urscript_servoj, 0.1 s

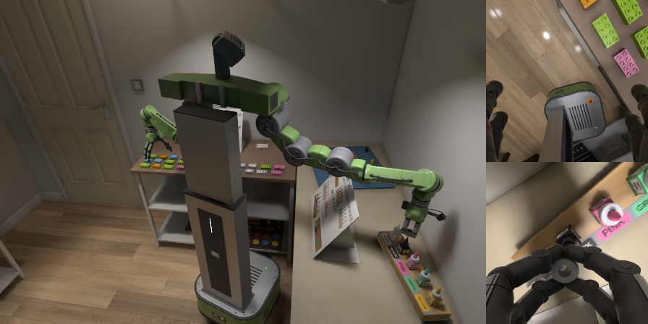R joints 89 45 30 21 139 120 -123, 88 -795 155, 1 1 -100, -99 12 -1, 0, tips 19 -9 145, 18 6 145, -18 5 144, -18 -10 145. L joints 91 -37 92 61 70 -159 142, 76 542 187, 0 0 -100, 96 -30 0, 126, tips 18 74 147, 18 -74 147, -18 -74 147, -18 74 147. Torso joints 727. Base. Camera -957 -690 1061, 72 45 -54, 50 -86 -5
servoj([1.5593, 0.7880, 0.5283, 0.3745, 2.4323, 2.0984, -2.1531]) # right
rq_move(255) # right
set_thumb([0.019, -0.009, 0.145]) # right
set_index([0.018, 0.006, 0.145]) # right
set_middle([-0.018, 0.005, 0.144]) # right
set_ring([-0.018, -0.010, 0.145]) # right
servoj([1.5826, -0.6460, 1.6094, 1.0730, 1.2147, -2.7699, 2.4708]) # left
rq_move(0) # left
set_thumb([0.018, 0.074, 0.147]) # left
set_index([0.018, -0.074, 0.147]) # left
set_middle([-0.018, -0.074, 0.147]) # left
set_ring([-0.018, 0.074, 0.147]) # left
set_torso([0.727])
set_base([0.000, 0.000, 0.0000])

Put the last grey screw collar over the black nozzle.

servoj([1.5620, 0.8002, 0.4876, 0.3846, 2.4540, 2.0543, -2.1246]) # right
set_thumb([0.019, -0.003, 0.142]) # right
set_index([0.018, -0.004, 0.140]) # right
set_middle([-0.018, -0.004, 0.140]) # right
set_ring([-0.018, 0.001, 0.140]) # right
servoj([1.5819, -0.6443, 1.6067, 1.0746, 1.2130, -2.7685, 2.4700]) # left
set_base([0.000, 0.000, 0.0001])
